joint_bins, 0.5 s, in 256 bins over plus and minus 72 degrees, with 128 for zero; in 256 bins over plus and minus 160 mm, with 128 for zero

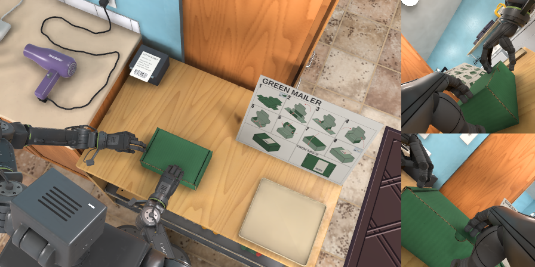R joints -14 12 -46 106 -67 -50 76, 384 -29 849, 54 0 -84, 84 -1 54, 46, tips 13 10 104, 18 68 105, 3 69 105, -10 69 102, -23 71 92. L joints 43 51 -98 84 26 36 23, 421 119 846, 25 -61 -75, -29 70 -66, 45, tips 12 -10 105, 20 -67 105, 6 -68 106, -8 -34 55, -18 -33 50. Torso joints 830. Base. Camera 86 -252 2230, 33 13 -94, 41 -91 2

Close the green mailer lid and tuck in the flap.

128 129 128 132 131 128 124 144 128 128 128 128 128 128 128 128 128 128 128 128 128 128 128 129 131 129 133 129 125 128 119 128 125 128 129 116 131 128 131 129 128 128 128 128 128 128 128 128 128 128
